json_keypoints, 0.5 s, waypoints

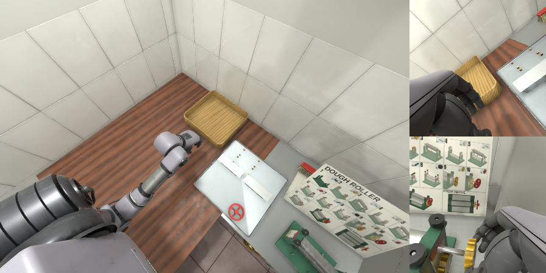R 400 -584 110, 6 44 -89, 96 -28 -7, 35, tips 13 21 124, 23 75 125, 5 66 124, -12 42 58, -28 39 53. L 390 291 218, 0 0 -100, -100 0 0, 33, tips 15 -23 124, 23 -71 126, 5 -71 126, -11 -40 66, -27 -37 59. Base. Head 43 63. Camera 206 43 939, 33 31 -89, 68 -73 0
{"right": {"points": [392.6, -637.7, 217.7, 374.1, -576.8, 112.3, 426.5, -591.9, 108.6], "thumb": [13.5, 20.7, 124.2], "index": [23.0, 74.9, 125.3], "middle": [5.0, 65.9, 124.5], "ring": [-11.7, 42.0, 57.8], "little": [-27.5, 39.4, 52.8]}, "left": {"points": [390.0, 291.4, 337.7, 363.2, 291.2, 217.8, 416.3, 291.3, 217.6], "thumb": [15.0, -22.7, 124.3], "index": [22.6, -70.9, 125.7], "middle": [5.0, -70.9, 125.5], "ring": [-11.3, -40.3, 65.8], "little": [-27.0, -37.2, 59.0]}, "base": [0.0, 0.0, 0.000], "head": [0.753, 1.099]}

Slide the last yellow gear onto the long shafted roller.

{"right": {"points": [392.9, -633.1, 216.0, 381.3, -571.9, 111.4, 420.2, -583.0, 108.5], "thumb": [14.4, 23.1, 124.3], "index": [23.0, 69.8, 124.5], "middle": [5.0, 66.8, 125.5], "ring": [-11.6, 40.8, 60.4], "little": [-27.5, 38.4, 55.2]}, "left": {"points": [390.1, 291.3, 337.7, 363.1, 291.1, 217.8, 416.4, 291.2, 217.6], "thumb": [15.0, -22.8, 124.3], "index": [23.1, -71.4, 125.7], "middle": [5.0, -71.2, 125.0], "ring": [-11.6, -40.9, 65.1], "little": [-27.4, -37.6, 58.6]}, "base": [0.1, 0.1, 0.000]}
